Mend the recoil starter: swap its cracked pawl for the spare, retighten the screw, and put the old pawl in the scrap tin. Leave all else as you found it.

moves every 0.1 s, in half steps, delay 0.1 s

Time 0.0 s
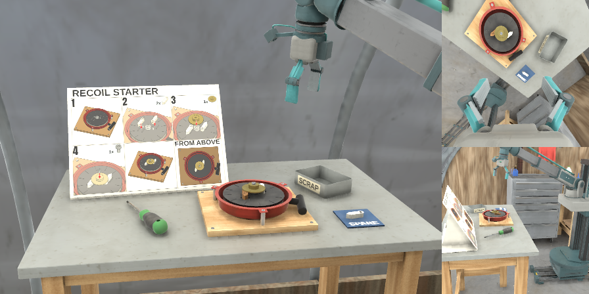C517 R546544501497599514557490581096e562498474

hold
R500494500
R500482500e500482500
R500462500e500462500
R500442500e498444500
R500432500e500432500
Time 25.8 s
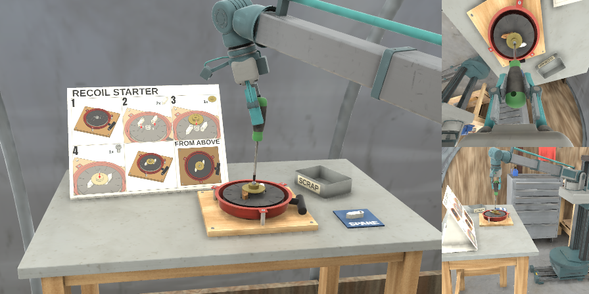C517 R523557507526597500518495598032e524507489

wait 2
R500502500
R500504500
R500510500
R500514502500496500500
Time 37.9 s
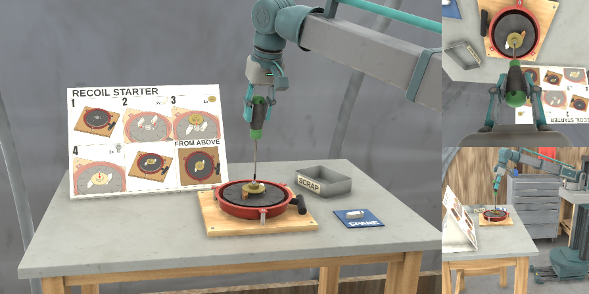C517 R522556508496595530401500488032e541507473

R494500502502668500500
R496498504500670500500
R496498502500670500500
R498498502502668502500
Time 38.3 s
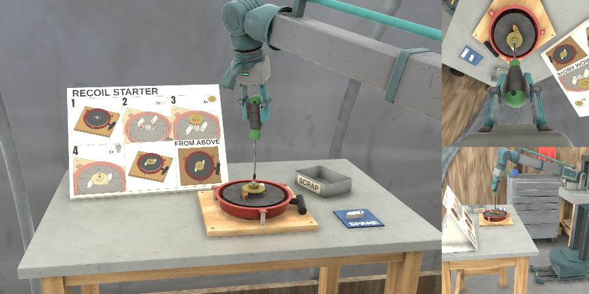C517 R521556508520595522428499569032e527507478

R502500498504664504500
R509502493506646506500
R511502489507620509500
R511502489505580508500
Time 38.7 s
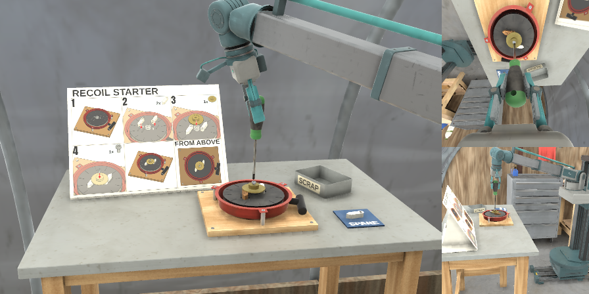C517 R522556508528596505492497600032e522507486

hold
hold
R500500500
R500500502500502500500
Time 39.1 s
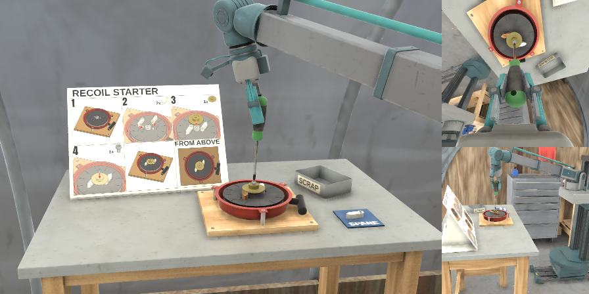C517 R523556507526597500518495598032e525507488

hold
hold
R500502500
R500504498
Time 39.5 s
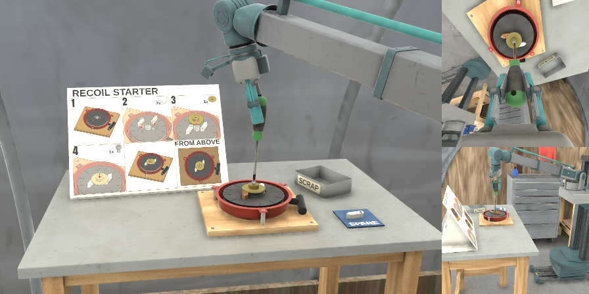C517 R523556507526597500519495598032e525507489

R500510498
R500514500500496500500
R496514506498474496500
R491510509495444492500
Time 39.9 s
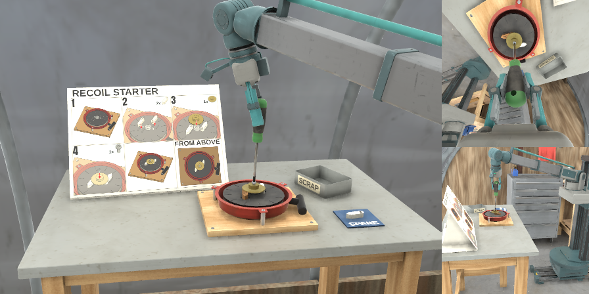C517 R523558507526597500516495599032e525508488

R489508511493404489500
R489508509493370489500
R494508506496348494500
R498508500498336496500
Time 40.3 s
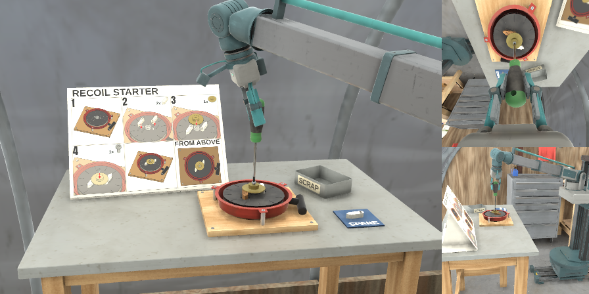C517 R522558508527595513460499592032e523509483

R502508498500332498500
R502508498500330498500
R504508498500330498500
R504508498500330498500
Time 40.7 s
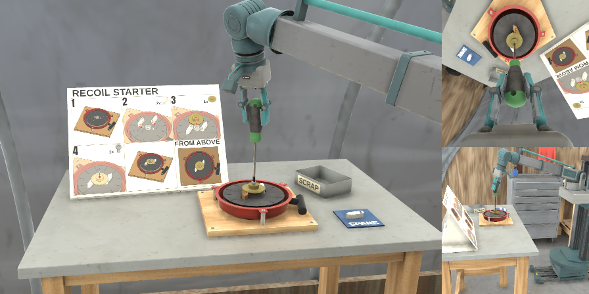C517 R522558508511595528408499539032e530509475

R504508500500330498500
R504508500500332498500
R504508502500332498500
R504508502500332498500
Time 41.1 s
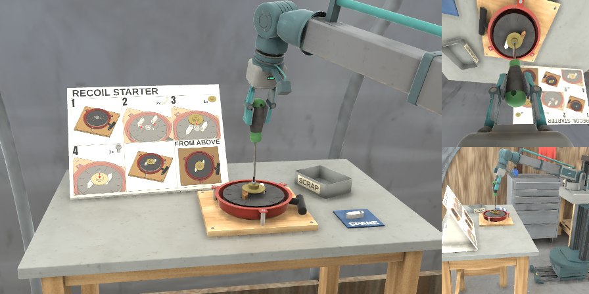C517 R522558508485595527411499454032e545509473

R504508504500330498500
R504508504500330498500
R502508506500330498500
R500508506500330498500
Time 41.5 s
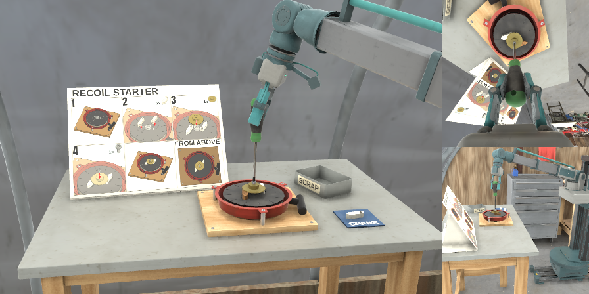C517 R523558508469595506479499402032e554509484

R498508506502330498500
R498508504502330500500
R500508502504330500500
R502508498506334502500
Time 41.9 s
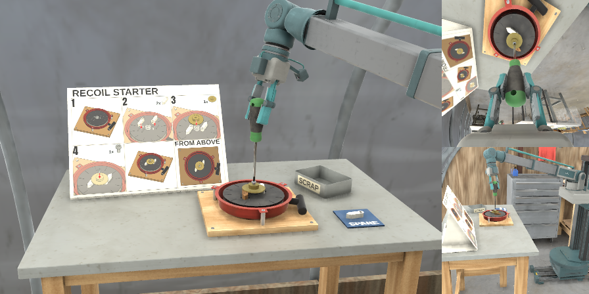C517 R523558509478595478570500429032e549509501

R507508492510352503500
R509508489514378505500
R509508489512418505500
hold
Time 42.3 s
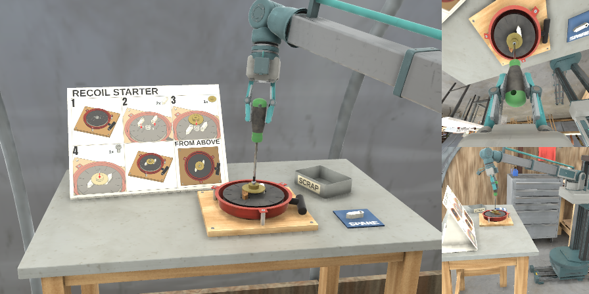C517 R524558508493596474599504490032e542508503

hold
hold
hold
hold
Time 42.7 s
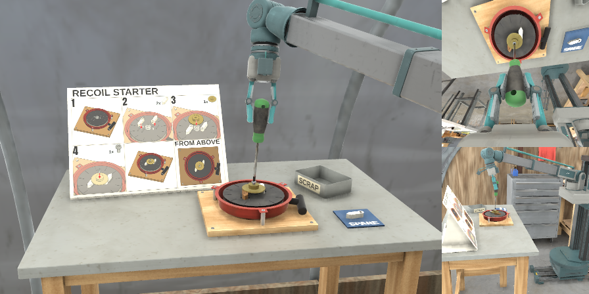C517 R524558507495597475600505499032e541508502

R498496500500500498500
R498486502500504498500
R496484506494526496500
R493484509490556495500
R493492511488598495500
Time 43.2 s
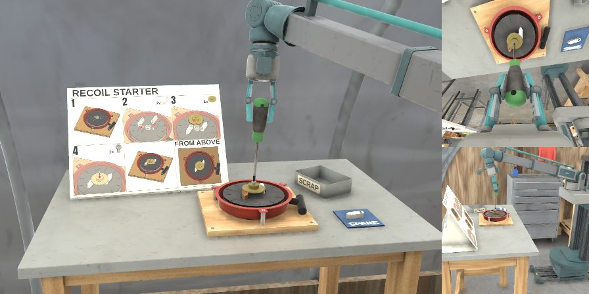C517 R524556507495597474600503493032e541506503

R493498511488630497500
R496500506492652499500
R500498500496662500500
R500498498498666500500
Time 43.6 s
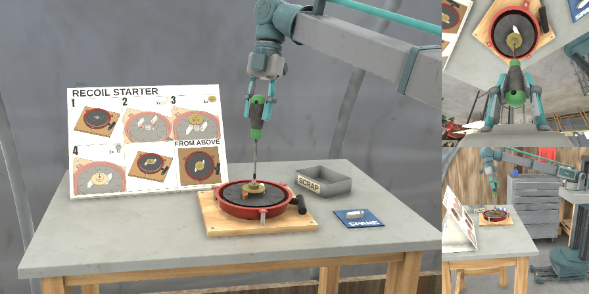C517 R523556509483595476582500442032e547507503

R500498496498668500500
R500498496500668502500
R500498496500668502500
R498498496502668502500
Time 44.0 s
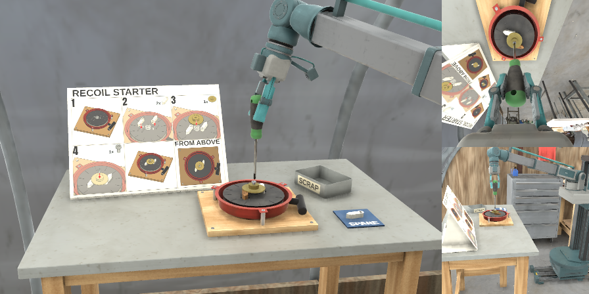C517 R523556509470596500497499400032e554507487

R496500496500668502500
R496500496500668500500
R496500498500668500500
R496498500502668500500
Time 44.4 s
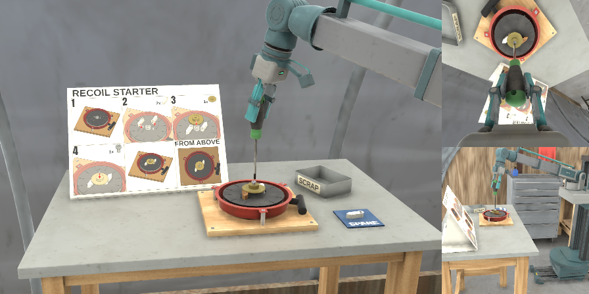C517 R522556508481596523421499438032e547507475

R496498500502668500500
R496498500502668500500
R496498502502668500500
R496500504502668500500
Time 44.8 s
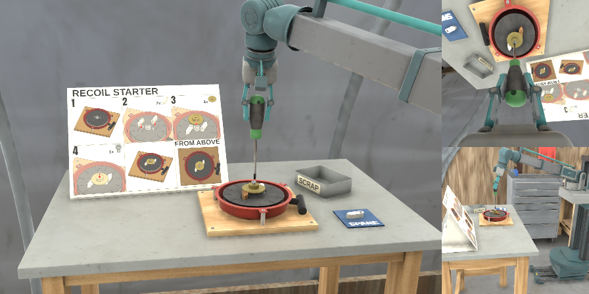C517 R522556508506595529402500521032e533507474

R496500504502668500500
R500500500502670502500
R504500496502666504500
R509500493503648508500
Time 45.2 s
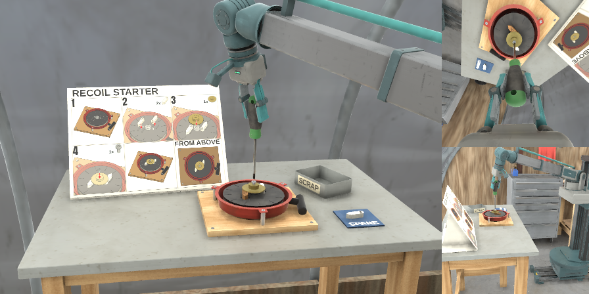C517 R521556508526595515454499589032e523507484

R511502489505620508500
R509502491505580508500
hold
hold
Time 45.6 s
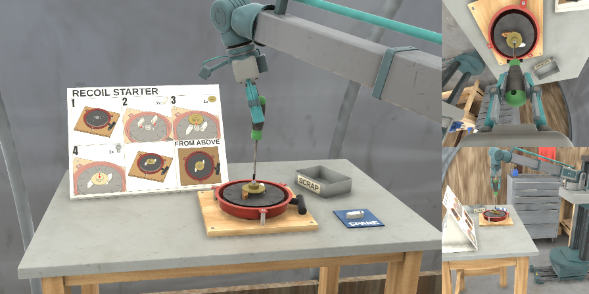C517 R523556507526596500514496599032e524506489

hold
hold
hold
R502502500
R502504500
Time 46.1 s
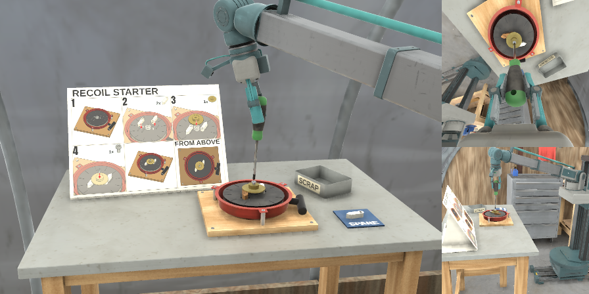C517 R523556507526597500519496598032e525506489

R502510500
R500514500500496498500
R496514504498474496500
R491510509495444492500
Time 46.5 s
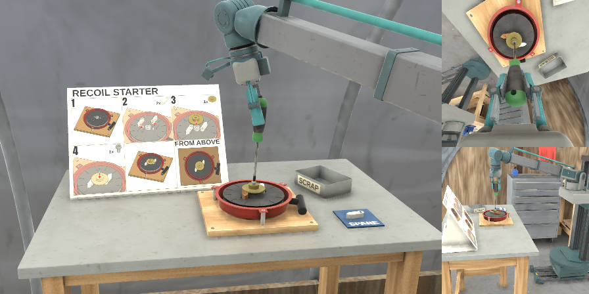C517 R523557507526597500516495599032e525508489

R489508511495404490500
R489508509495370490500
R494506506497348492500
R498506500498336496500
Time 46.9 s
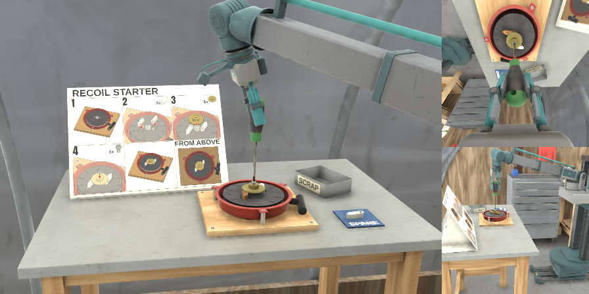C517 R522557508528596510470498595032e523508486

R500506498500332498500
R502506498500330498500
R504506498500330498500
R504506498500330498500
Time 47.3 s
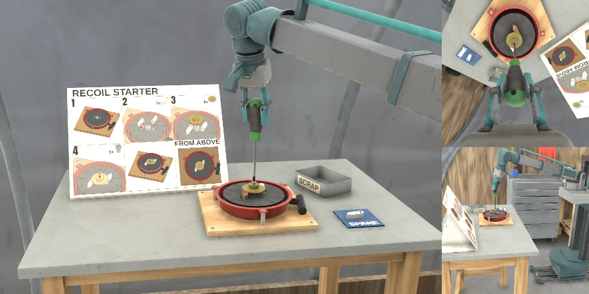C517 R522557508507595529404499528032e534509474

R504506500500332498500
R504506500500332498500
R504506500500332498500
R504506502500330498500
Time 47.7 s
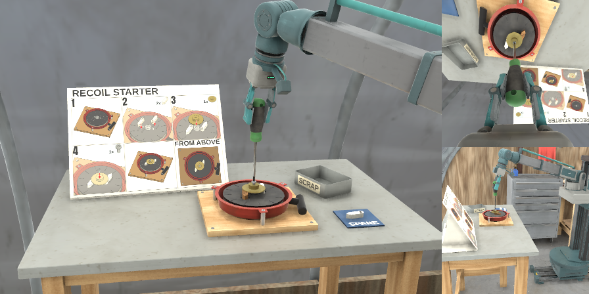C517 R522557508485595527411499454032e545509474

R504506502500330498500
R502506504500330498500
R500506504502330498500
R500506504502330498500
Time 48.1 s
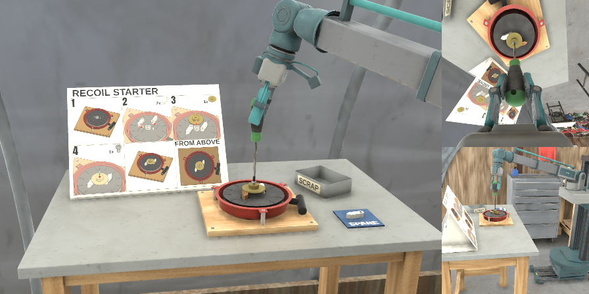C517 R523557508470595505479499402032e554509484

R500506504502330498500
R500506504502330500500
R502506502504330500500
R504506496506334502500
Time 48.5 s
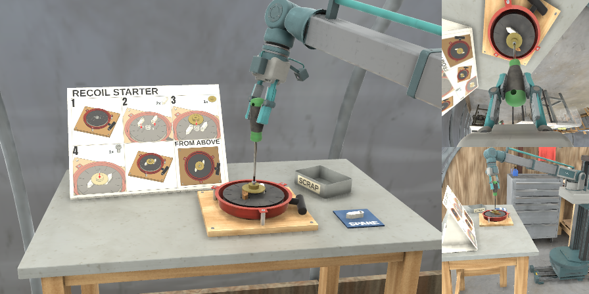C517 R523557509476595481562500422032e551509498

R507506491510352503500
R509506487512378503500
R507506489510420503500
hold
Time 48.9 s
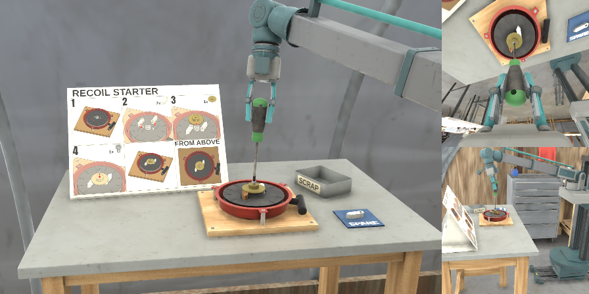C517 R524557508493596474599504485032e543508503

R502506496504480500500
hold
R500506500
hold
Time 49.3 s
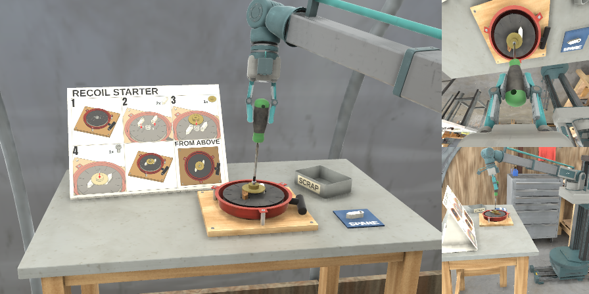C517 R524557507495597475600505499032e541508501

hold
R500500502
R500494500
R500484500
R500474500
R500456494504500502500
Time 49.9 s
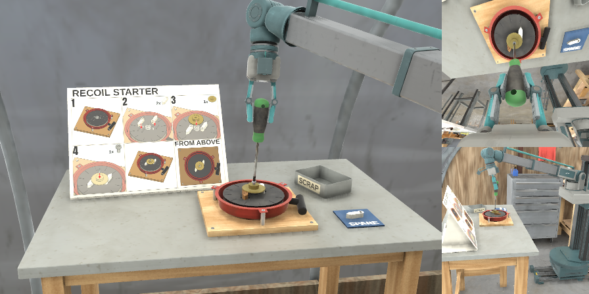C517 R524557507496597475600504499032e541507501

R499446488509500507500
R484446473521496512500
R461454455537492515500
R428480440553486516500
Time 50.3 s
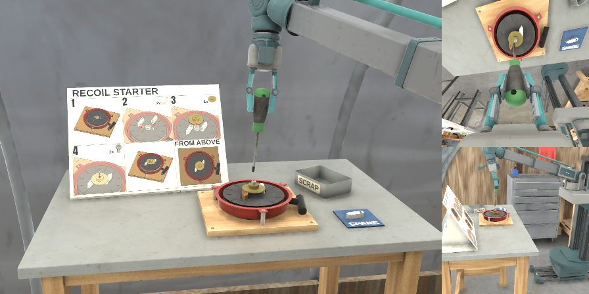C517 R523549505492598481600508500032e542499494

R399506430563480517500
R381528428571478518500
R373542430575476518500
R371556436577476518500
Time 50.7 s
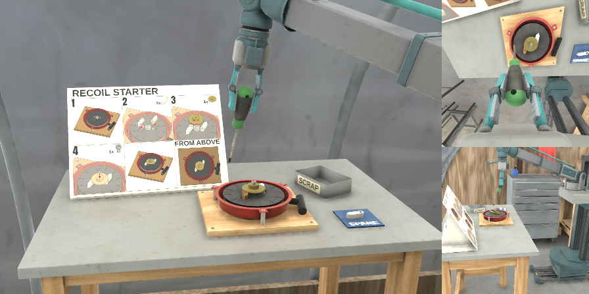C517 R511549496485599507598514511032e536499474

R370564442577476518500
R371574452577476518500
R373580460575478518500
R374586470575478518500
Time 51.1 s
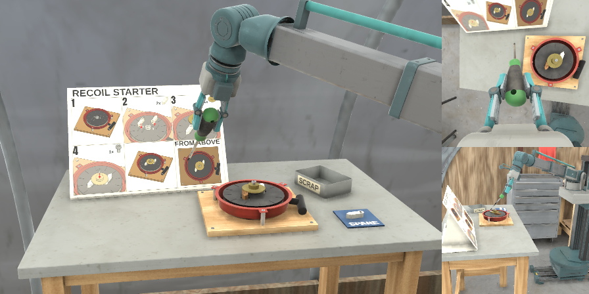C517 R490560486472584546594514531032e523519442

R375590478575476518500
R385598487575476518500
R394606494575476518500
R404616498563478515500
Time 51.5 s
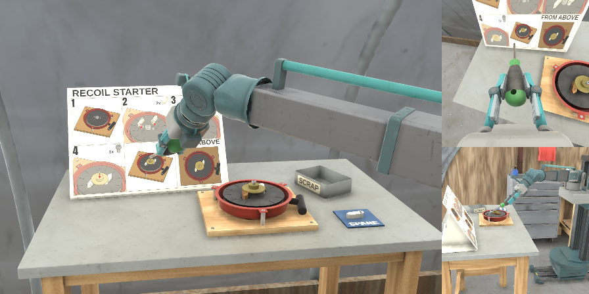C517 R471573484459558570589507546032e514545429

R413624503547482512500
R434636503
R458640503514494503500
R480626500
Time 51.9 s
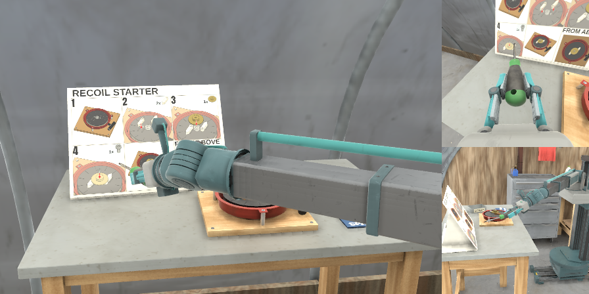C517 R459592484450537578584500554032e508571426

R492604499
R498576500
R500558500
R500544500
